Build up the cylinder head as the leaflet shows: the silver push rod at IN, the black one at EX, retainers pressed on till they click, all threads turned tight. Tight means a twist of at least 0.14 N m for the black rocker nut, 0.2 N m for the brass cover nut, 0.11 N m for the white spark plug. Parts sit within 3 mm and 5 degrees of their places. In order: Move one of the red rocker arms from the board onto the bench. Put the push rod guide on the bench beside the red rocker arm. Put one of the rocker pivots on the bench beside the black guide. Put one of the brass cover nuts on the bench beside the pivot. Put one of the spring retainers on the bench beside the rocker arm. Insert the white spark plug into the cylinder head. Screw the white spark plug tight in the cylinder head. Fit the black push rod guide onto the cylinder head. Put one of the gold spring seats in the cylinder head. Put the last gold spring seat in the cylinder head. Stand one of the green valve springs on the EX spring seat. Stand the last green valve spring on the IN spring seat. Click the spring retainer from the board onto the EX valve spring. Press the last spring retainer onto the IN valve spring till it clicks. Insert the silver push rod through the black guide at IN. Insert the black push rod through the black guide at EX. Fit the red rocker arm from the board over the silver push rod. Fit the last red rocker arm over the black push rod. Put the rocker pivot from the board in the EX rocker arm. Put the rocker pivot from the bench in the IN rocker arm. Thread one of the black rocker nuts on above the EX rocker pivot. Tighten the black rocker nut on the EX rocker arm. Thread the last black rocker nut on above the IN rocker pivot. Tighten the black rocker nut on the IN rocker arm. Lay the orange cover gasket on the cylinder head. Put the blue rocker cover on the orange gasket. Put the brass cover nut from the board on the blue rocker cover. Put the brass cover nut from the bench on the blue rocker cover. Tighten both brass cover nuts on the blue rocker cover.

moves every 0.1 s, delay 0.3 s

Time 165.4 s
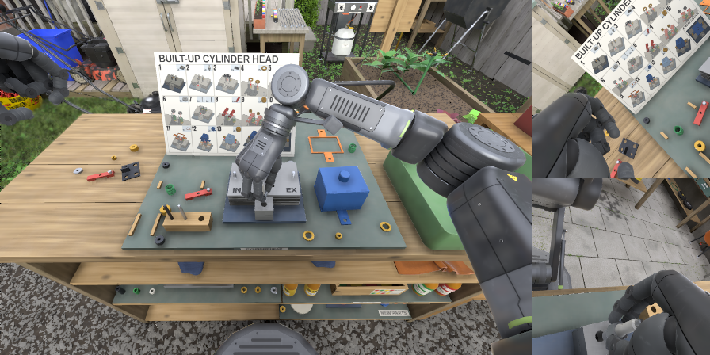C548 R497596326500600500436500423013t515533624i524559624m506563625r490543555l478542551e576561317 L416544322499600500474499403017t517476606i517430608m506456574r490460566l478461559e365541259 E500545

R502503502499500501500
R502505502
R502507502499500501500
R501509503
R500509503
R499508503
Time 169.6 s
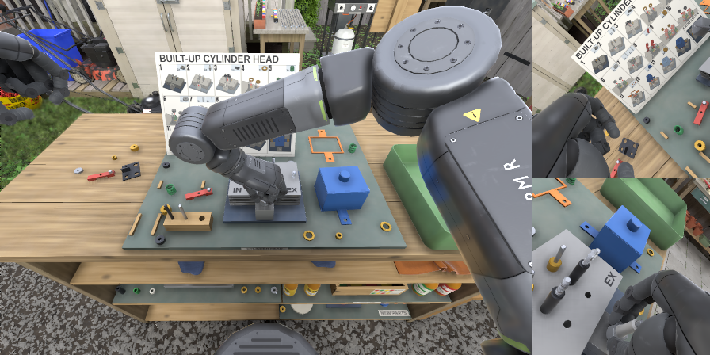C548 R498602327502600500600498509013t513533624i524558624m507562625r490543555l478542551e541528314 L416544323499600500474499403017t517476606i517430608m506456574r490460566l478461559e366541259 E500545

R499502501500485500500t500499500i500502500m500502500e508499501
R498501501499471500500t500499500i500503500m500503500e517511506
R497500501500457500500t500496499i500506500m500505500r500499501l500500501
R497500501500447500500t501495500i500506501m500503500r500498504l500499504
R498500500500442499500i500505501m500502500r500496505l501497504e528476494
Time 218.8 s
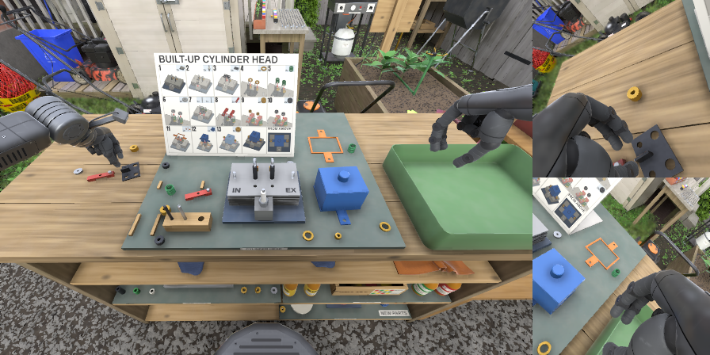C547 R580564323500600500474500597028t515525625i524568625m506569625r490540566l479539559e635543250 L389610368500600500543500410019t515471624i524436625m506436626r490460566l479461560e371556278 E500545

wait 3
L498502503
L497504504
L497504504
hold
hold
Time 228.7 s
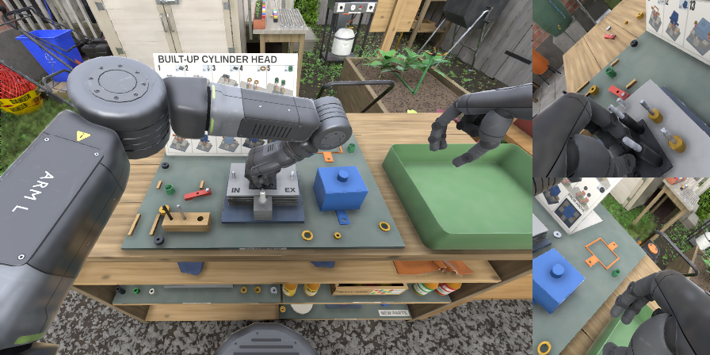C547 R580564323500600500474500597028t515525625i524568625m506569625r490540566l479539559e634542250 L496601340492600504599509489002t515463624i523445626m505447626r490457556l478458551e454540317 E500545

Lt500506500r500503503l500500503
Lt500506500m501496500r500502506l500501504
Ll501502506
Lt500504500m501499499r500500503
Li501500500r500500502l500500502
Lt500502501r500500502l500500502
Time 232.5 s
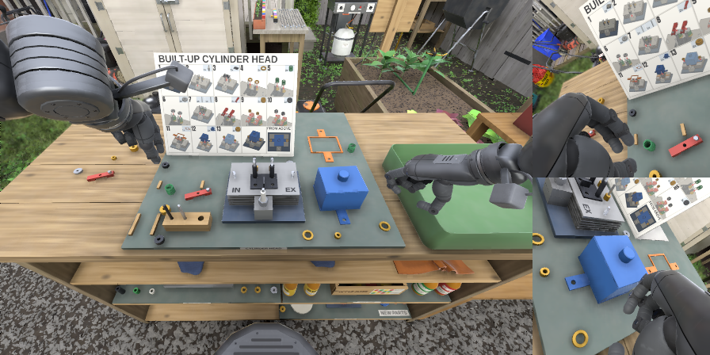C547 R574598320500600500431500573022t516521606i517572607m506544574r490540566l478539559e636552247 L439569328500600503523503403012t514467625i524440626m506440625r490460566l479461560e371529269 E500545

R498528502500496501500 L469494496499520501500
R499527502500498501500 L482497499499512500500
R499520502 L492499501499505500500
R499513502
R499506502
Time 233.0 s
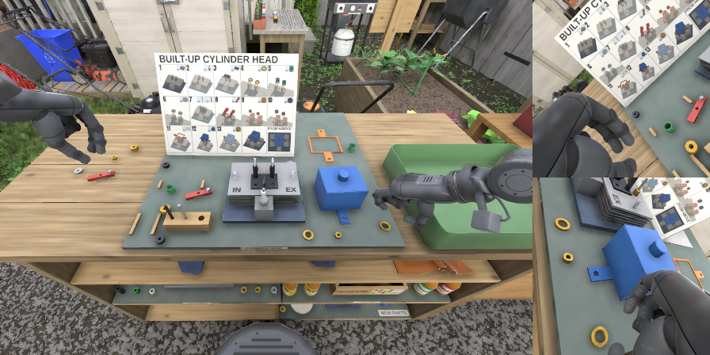C547 R573611319500600500424500565022t516521606i517572607m506544574r490540566l478539559e636552249 L417564324500600501477501403012t514467625i524440626m506440625r490460566l479461560e363544251 E500545

L499501501500500500500
hold
hold
R500507502
R500512502 L499501503
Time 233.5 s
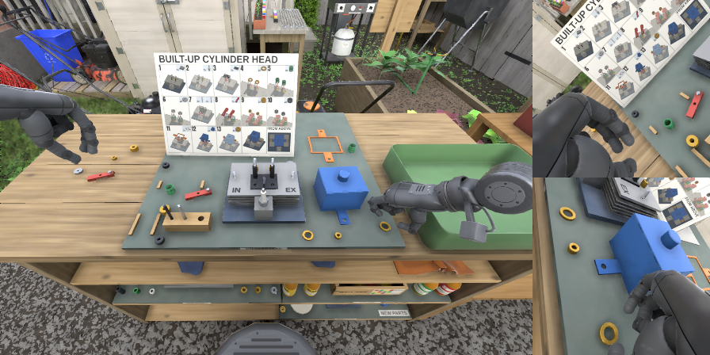C547 R572615319500600500424500565022t516521606i517572607m506544574r490540566l478539559e636552250 L416564323500600500474500403012t514467625i524440626m506440625r490460566l479461560e362545250 E500545

R499517502
R499519502
R499516502
R500511502
R500507501
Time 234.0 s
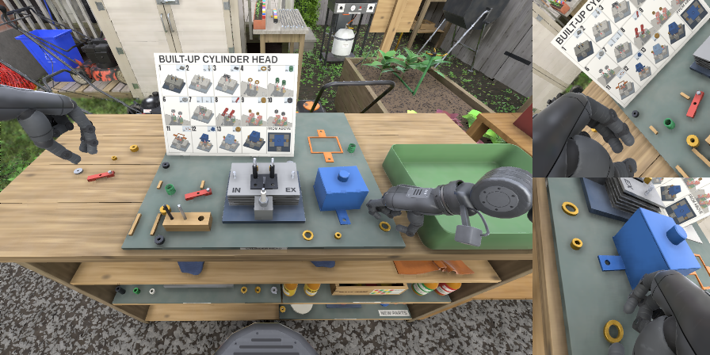C547 R572620319500600500424500564022t516521606i517572607m506544574r490540566l478539559e635552251 L416564324500600500475500403012t514467625i524440626m506440625r490460566l479461560e362545250 E500545

hold
Rt501505500i500496501
hold
Ri500496501
Ri500496501
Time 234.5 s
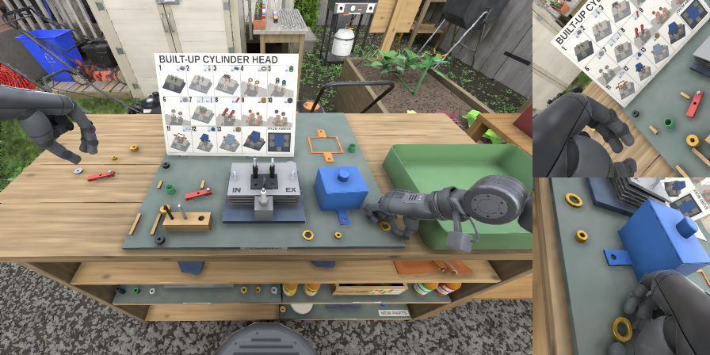C547 R572623320500600501424499565021t516522606i517572607m506544574r490540566l478539559e635552252 L416564324500600500475500403012t514467625i524440626m506440625r490460566l479461560e362545250 E500545

Ri500496501
Rt500502501i500496501
Rt500503501i500496501
Rt500504501i500496501
Rt501500500i500500501
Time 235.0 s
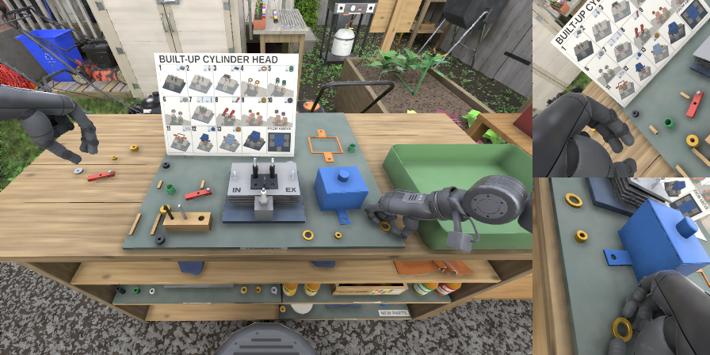C547 R572623319500600501424499565013t517526606i518565607m506544574r490540566l478539559e635552252 L416564324500600500475500403012t514467625i524440626m506440625r490460566l479461560e363545250 E500545

Rt501507497i501494497m500500498r500500498l501500499
Rt502515494i503486493m500500497r500500497l501500497
Rt502521491i504481490m500500497r500500497
R500504501t502520491m500500497r500500497l501500497
R500502501t502521490i504480489m500500497r500500497
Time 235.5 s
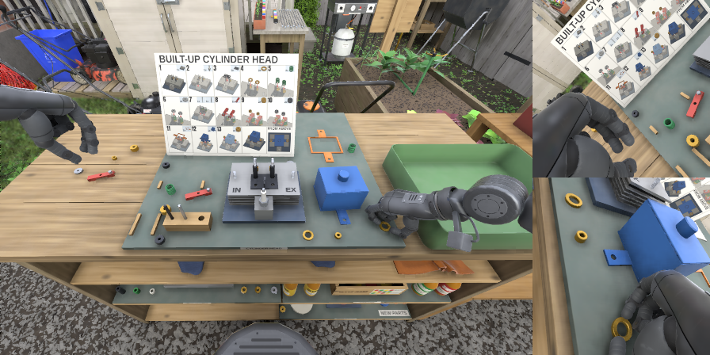C547 R572623319500600501424499565011t517528606i518564607m506544573r490540565l479539559e635552252 L416564324500600500475500403012t514467625i524440626m506440625r490460566l479461560e363545250 E500545

R500501501m500500497r500500497l500500498
R500501501m500500497r500500497l500500498
hold
Rt502522488m500500497r500501497l500501498
hold
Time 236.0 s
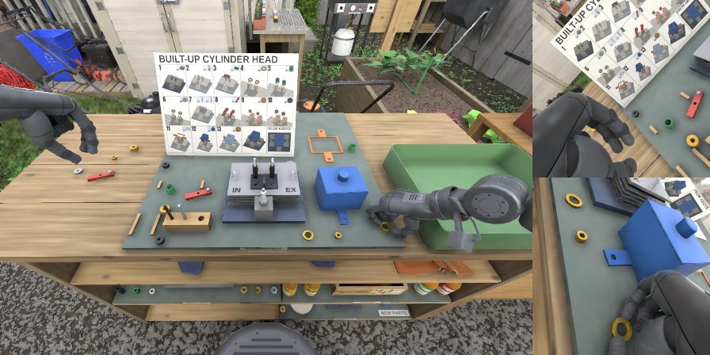C547 R572622319500600500424500565011t517528607i518564608m506544568r490540560l479539554e635552252 L416564324500600500475500403012t514467625i524440626m506440625r490460566l479461560e362545250 E500545

Rm500500497l500501498
hold
R500503502m500501498r500501499l500501499
hold
L499501502
Ri504480488r499501499
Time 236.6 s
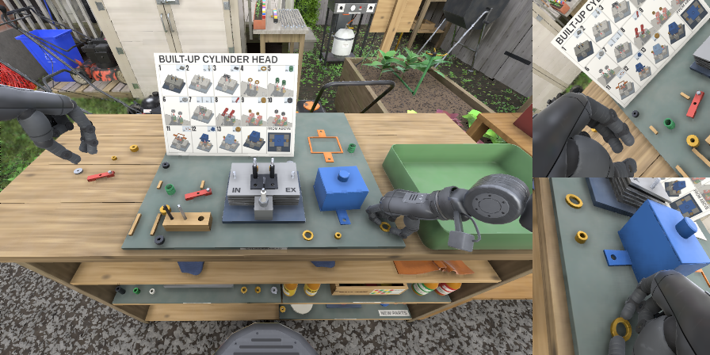C547 R572622319500600500424500565011t517528607i518564608m506544564r490541557l478541552e635552252 L416564323500600500475500403012t514467625i524440626m506440625r490460566l479461560e362545250 E500545

hold
R500502502
R500499502
R500494502
R500483502
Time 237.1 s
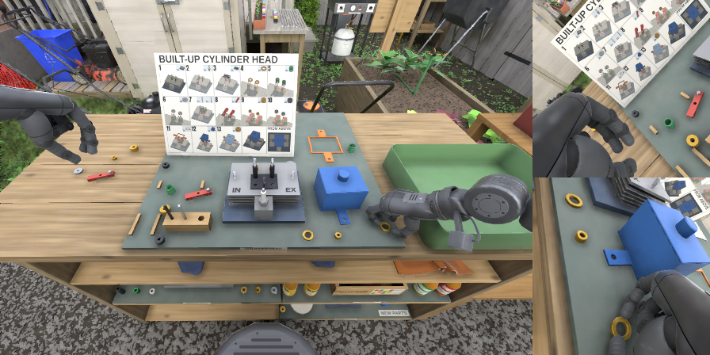C547 R572622319500600500424500565011t517529607i519564608m506545563r490542556l478541551e635552252 L416564323500600500475500403012t514467625i524440626m506440625r490460566l479461560e362545250 E500545

R498473502
R493466505
R486465509499499499500
R473467516499498500500
R462471521e496489520
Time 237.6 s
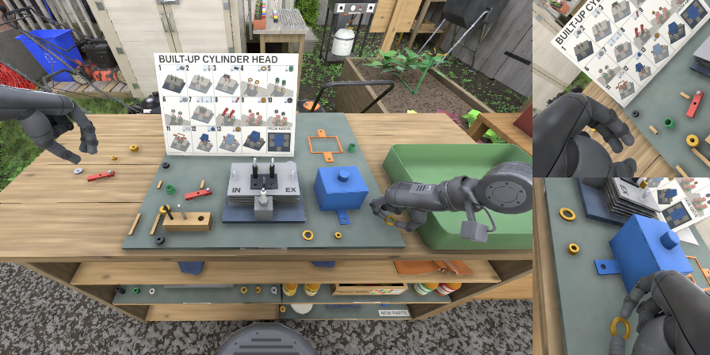C547 R571611320500600500424500565011t517529607i519564608m506545563r490542556l478541551e636552250 L416564323500600500475500403012t514467625i524440626m506440625r490460566l479461560e362545250 E500545

R454474526500498500500e491487530
R451476527500498500500e486482534
R449475528500498500500e481475535
R448475528e477473534
R449476527500498500500e474475531
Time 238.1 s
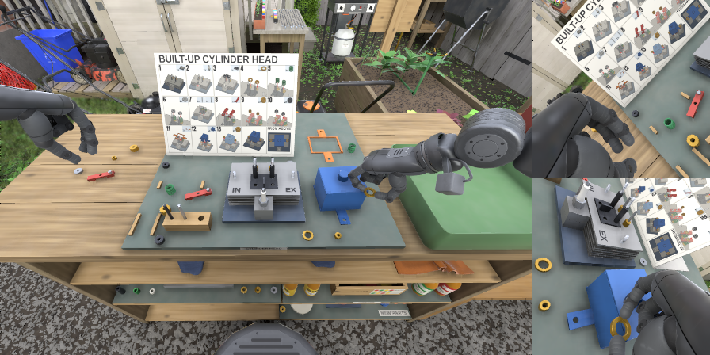C547 R552596330501600500422500562011t517529607i519564608m506545563r490542556l478541551e629543271 L416564324500600500475500403012t514467625i524440626m506440625r490460566l479461560e362545250 E500545

R449475527e470474529
R450476528500498501500e469475525
R449476528e466475523
R451479527500498500500e467478519
R454483526501498500500e466481517
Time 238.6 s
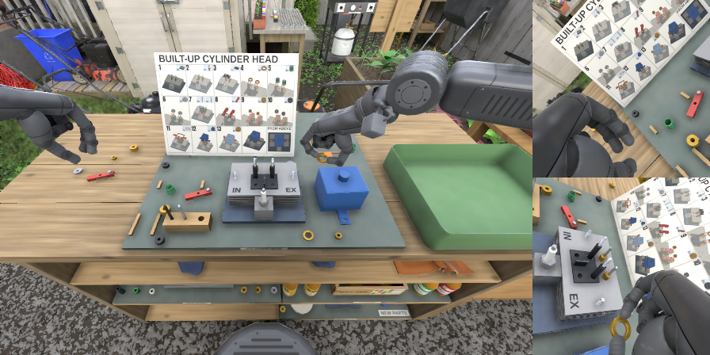C548 R525582343500600500419501559011t517529607i519564608m506545563r490542556l478541551e610530294 L416564323500600500475500403012t514467625i524440626m506440625r490460566l479461560e363545250 E500545

R464497521e475487511
R475512515e486492505
R489529509e498500501
R497538505500499500500e506503498
R500538503
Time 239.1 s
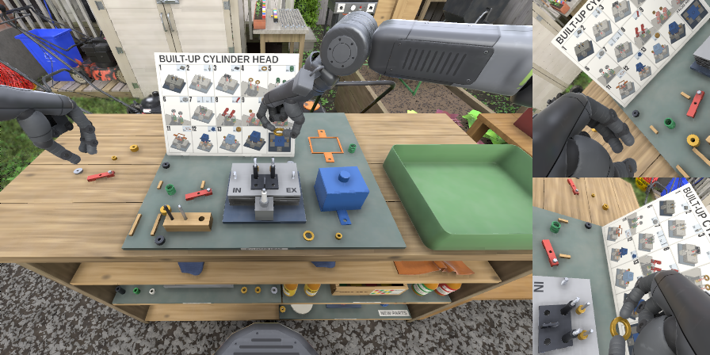C548 R504577353500600500418500557011t517529607i519564608m506545563r490542556l478541551e591527306 L416564323500600500475500403012t514467625i524440626m506440625r490460566l479461560e363545249 E500545

R500531503
R500521503
R500512503
hold
R500502503
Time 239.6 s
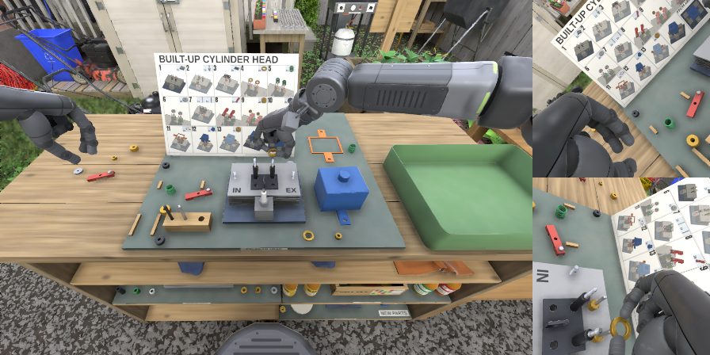C548 R503593354500600500418501557011t517529607i519564608m506545563r490542556l478541551e590533309 L416564323500600500475500403012t514467625i524440626m506440625r490460566l479461560e363545249 E500545

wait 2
R499502504
R498505504
R498510503500500501500t503521488r500501500
R499515503
R500517504
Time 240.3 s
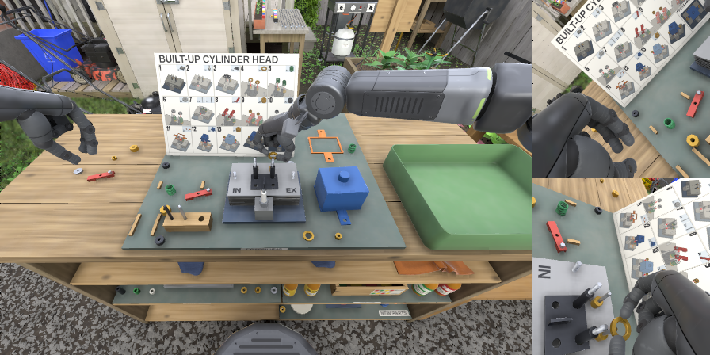C548 R503595354500600500418500557011t517529607i519564608m506545563r490542556l478541551e590535309 L416564323500600500475500403012t514467625i524440626m506440625r490460566l479461560e363545249 E500545

R500517504
R500514504e505490495
R500511503e504488495
R499508503e506491495
R500509503e507493495
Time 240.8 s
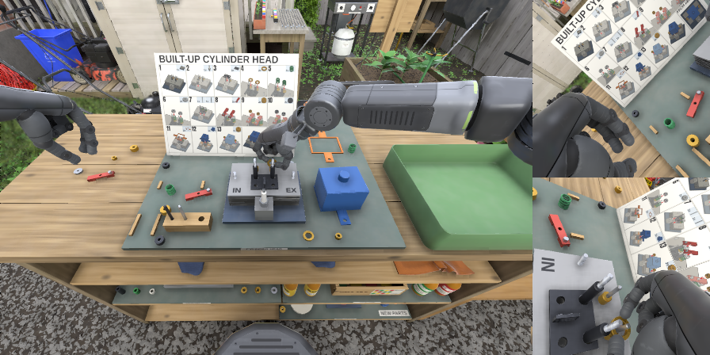C548 R503603354499600500418499557011t519529607i519564608m506545563r490543556l478541551e589539310 L416564323500600500475500403012t514467625i524440626m506440625r490460566l479461560e363545249 E500545

R500506504
R500506504
hold
hold
hold
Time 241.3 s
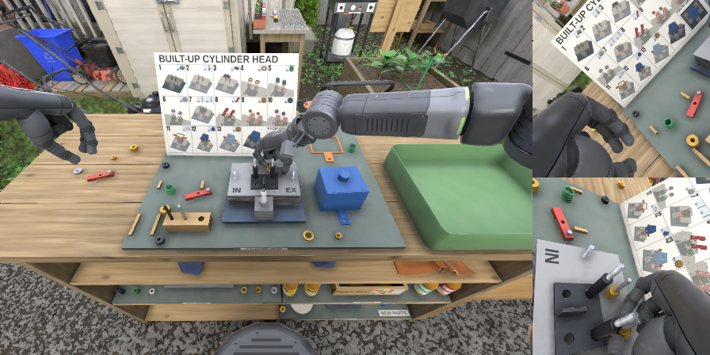C548 R503606354499600500418499557011t519529607i519564608m506545563r490543556l478541551e589540311 L416564323500600500475500403012t514467625i524440626m506440625r490460566l479461560e363545249 E500545

Rt501511495i501489495
Rt499500500i500499500
Rt500499500i500501500
Rt500498500i500502500
Rt500497500i500503500
R500501503i499504500m500499503r500499502l500499501
